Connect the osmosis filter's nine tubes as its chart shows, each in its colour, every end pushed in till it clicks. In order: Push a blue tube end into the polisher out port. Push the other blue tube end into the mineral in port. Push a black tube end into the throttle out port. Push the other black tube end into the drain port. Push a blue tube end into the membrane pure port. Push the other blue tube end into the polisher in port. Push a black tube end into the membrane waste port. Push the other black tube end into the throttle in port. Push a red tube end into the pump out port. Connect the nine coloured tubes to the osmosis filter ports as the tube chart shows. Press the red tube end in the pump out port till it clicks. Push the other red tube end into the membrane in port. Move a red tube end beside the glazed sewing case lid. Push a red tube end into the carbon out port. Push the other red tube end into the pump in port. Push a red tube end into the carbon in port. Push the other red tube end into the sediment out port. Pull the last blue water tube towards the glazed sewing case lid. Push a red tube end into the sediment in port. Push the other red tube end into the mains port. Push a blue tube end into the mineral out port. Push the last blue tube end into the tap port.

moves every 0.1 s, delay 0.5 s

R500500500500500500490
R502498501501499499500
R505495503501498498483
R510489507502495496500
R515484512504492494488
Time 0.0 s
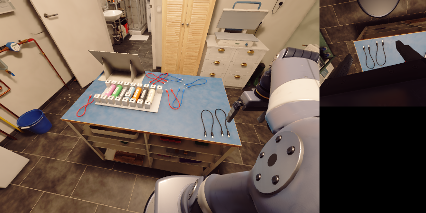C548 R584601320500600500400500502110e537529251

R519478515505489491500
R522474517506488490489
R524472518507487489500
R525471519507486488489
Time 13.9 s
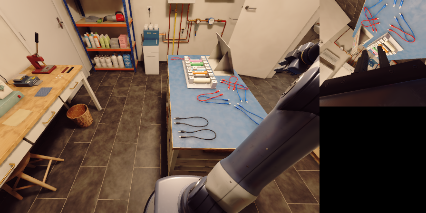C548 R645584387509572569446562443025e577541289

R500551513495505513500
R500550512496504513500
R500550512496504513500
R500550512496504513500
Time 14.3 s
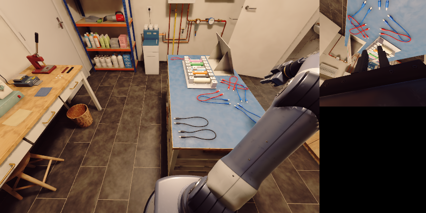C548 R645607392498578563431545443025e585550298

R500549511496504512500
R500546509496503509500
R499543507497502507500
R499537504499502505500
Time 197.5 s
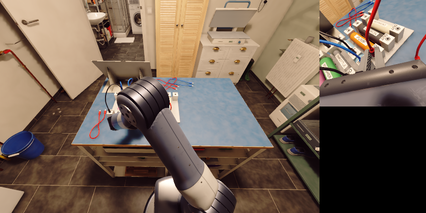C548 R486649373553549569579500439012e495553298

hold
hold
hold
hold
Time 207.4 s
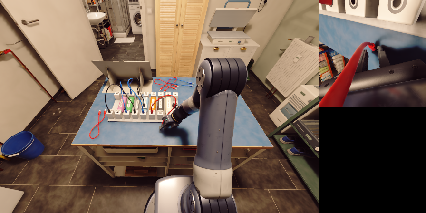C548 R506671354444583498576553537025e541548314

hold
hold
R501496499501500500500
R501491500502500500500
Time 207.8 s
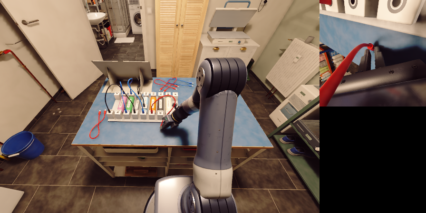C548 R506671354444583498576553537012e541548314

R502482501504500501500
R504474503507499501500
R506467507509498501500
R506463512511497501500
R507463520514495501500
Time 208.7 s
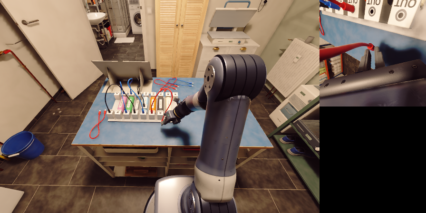C548 R508658357443582507575549545012e542541305

R503487540514487501500
R497491539513487500500
R491494537512486500500
R483497535511485500500
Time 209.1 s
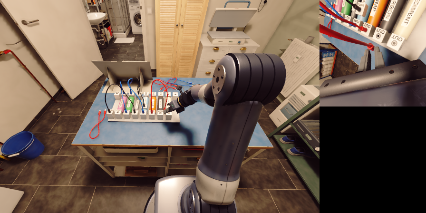C548 R511644370440578517568539563012e544538299

R477499534511485500500
R469501532511486500500
R464503530510486501500
R461507527509486501500
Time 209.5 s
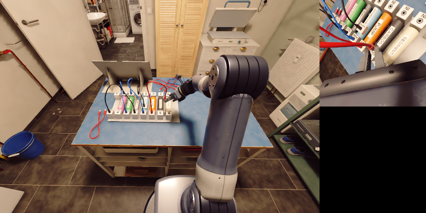C548 R511639387435574519553525581012e546543307

R461511523508487501500
R468513518506491501500
R476514512504494501500
R486511506502496500500
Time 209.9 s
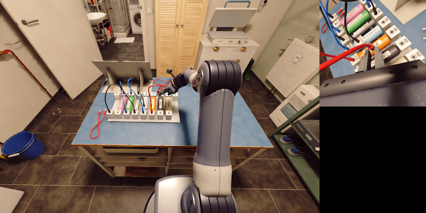C548 R499640402431571515532511594012e542552319

R493508503501498500500
hold
hold
hold
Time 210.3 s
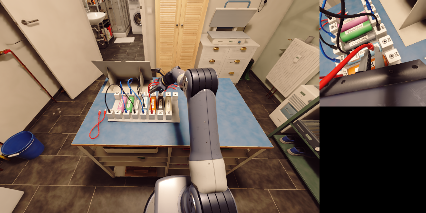C548 R484645412428569510515501599012e536564330

hold
R501500499
hold
hold
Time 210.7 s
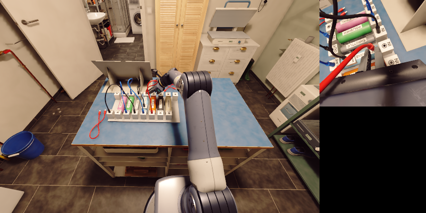C548 R481648413428569509513500599012e534568333

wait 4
R498500505
R495502511500500499500
R493505517499500499500
R492505519499500499500
R495506514
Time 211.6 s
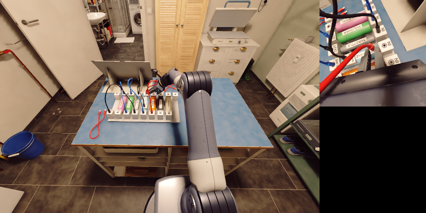C548 R481648413428569509513500599012e534568333

R498505506
R500502501501501500500
R500500499
hold
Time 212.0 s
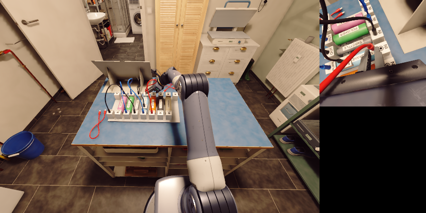C548 R479650418429570509513500599012e532573336

hold
hold
R501501499
R501503499
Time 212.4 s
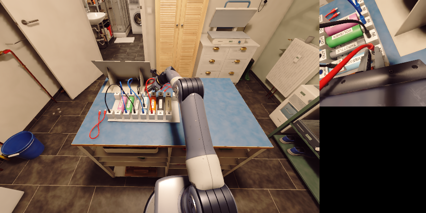C548 R477652422429570509513501599012e531579339

R500504499
R500504499
R500504499
R501505499
R501505499
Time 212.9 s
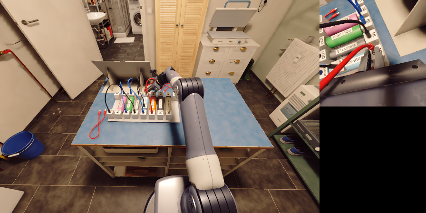C548 R477653422429570509513500599012e531579339

R501507499
R501510499
R501512499499500498500
R500514499
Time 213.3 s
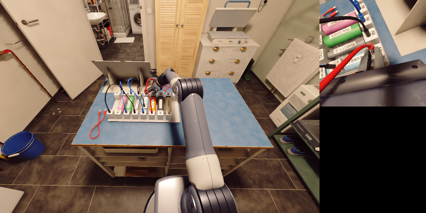C548 R477655422429570509513500599012e531580339

R500517498
R499519498
R498498499499500499500
hold
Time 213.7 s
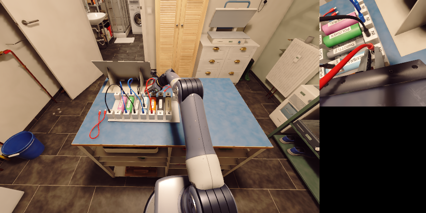C548 R477655422428569510513500599012e531580340

R500490500500500500500
hold
hold
hold
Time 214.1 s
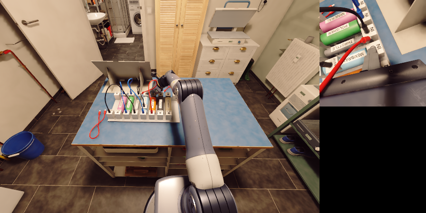C548 R478658422429569509513500599000e531581340

R500499497500500499500
hold
R500500498
R501503499
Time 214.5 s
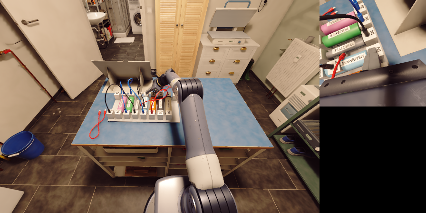C548 R477655423428569509513500599000e531581340

R501505499
R501505499
R501504499
R500505499
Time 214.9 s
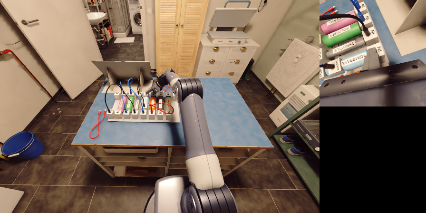C548 R477656422429570509513500599000e531580340

R500507499
R501509499
R501512499
R500514498
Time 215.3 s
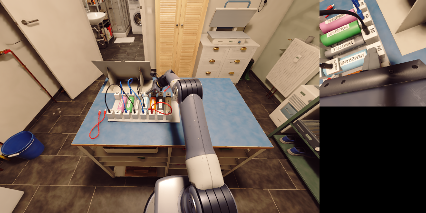C548 R477658422429570509513500599000e531581340

R500517498
R500520498
R500521497
R500500500500500500500
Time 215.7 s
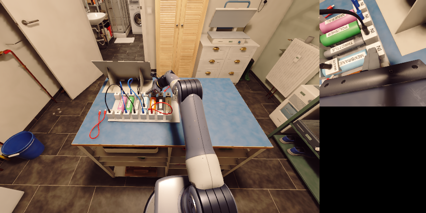C548 R477658422429569510513500599000e531582341

hold
R499501501500500499500
hold
hold
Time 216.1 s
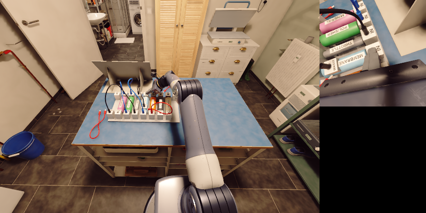C548 R477658423428568511513499599000e531582342

hold
R501499499500500500500
hold
hold
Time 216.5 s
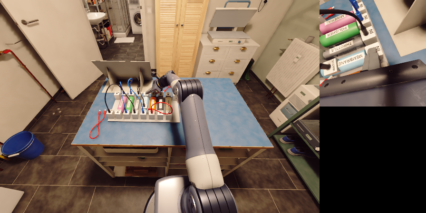C548 R477658423427568511513499599000e532582341

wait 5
R500499499500500500520
hold
hold
R501499499
hold
hold
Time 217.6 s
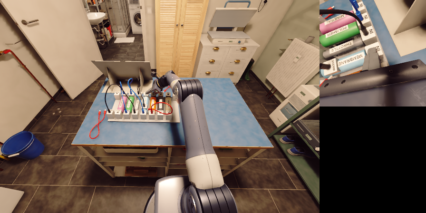C548 R477658423427568510513499599000e532582340

hold
R501498499
R500497499500500500480
hold
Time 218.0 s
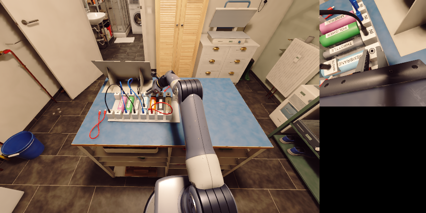C548 R477658423427568510513499599020e531582340

hold
R501499499
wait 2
R501500499
R501502499
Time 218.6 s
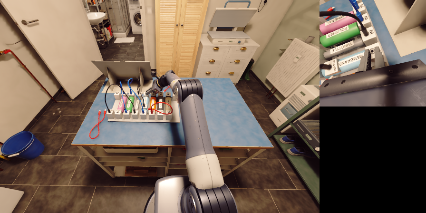C548 R477657423428568510513499599007e531582340

R501504499
R501505499
R501508499
R501510499
R500513498500500499500
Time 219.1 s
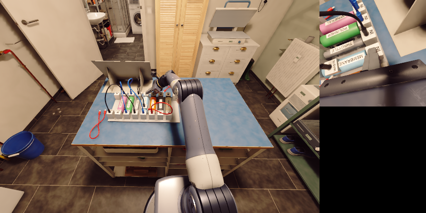C548 R477657423428568510513499599000e532582340

R500515498
R500516497
hold
hold
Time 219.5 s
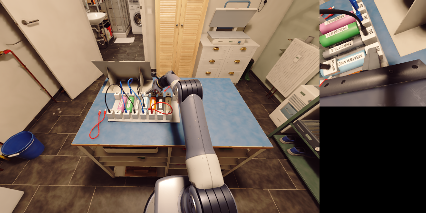C548 R477658423427567511513499599000e532582341

hold
R500513497
R500509497
R500502498
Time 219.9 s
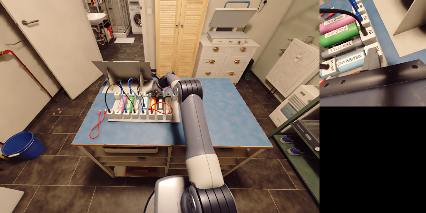C548 R477658424426566512514497599000e532583342

R500496498
R500489496
R502485492
R506489484
R508492478
R508495478
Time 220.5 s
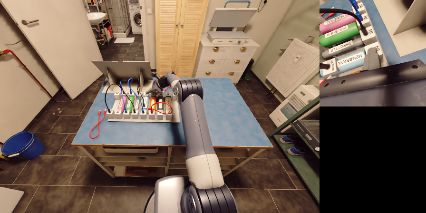C548 R477658423427567511514498599000e532582341

R506497483
R504499491
R502499497
R501499499
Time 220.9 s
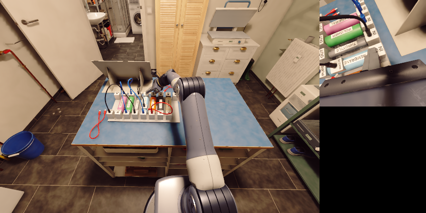C548 R478653420427568511513498599000e532576338

hold
R501498499500500500510
R502493499500501500506
R503486499501502500507
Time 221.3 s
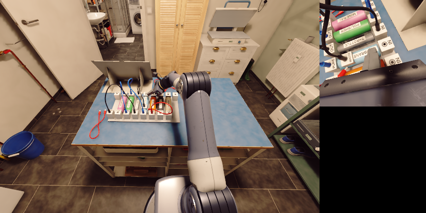C548 R481652413427568511514498599000e533569334

R506475500503505501500
R508466501504508502505
R508457501505511503500
R507455501505514503503
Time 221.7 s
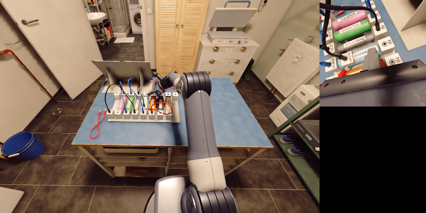C548 R481652413428568511514499599002e533569334

R506455501506515504500
R505457501505516505500
R504460502505517505500
R503462502505517505504
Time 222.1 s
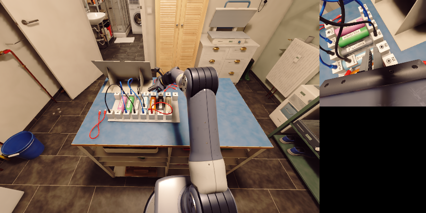C548 R483640414428566521523494597007e535562328

R502465501505516506500
R502466500504516507500
R502467499504516507500
R501468497504515508504
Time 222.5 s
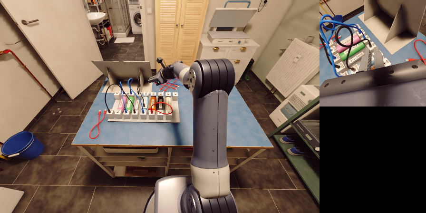C548 R486621415431559542546489588009e536550316

R500470494503515508500
R499473492503516508500
R498476486502516509500
R497481481501515510504
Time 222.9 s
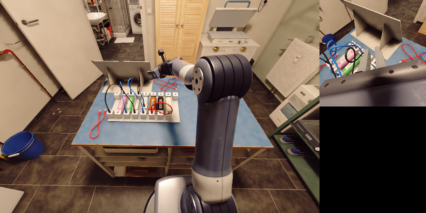C548 R486606416440550562567489574013e535542305

R496487475499515510500
R494496471497515509500
R494505469496515509500
R494513468495515508503
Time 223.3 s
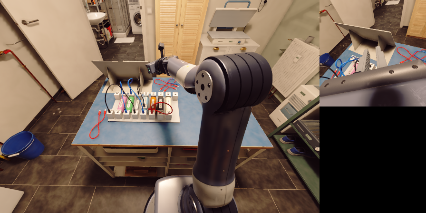C548 R486594413451540577583495555017e534536294

R495521470494515506500
R496527472493515505500
R497531474493516504500
R497534475493516503500
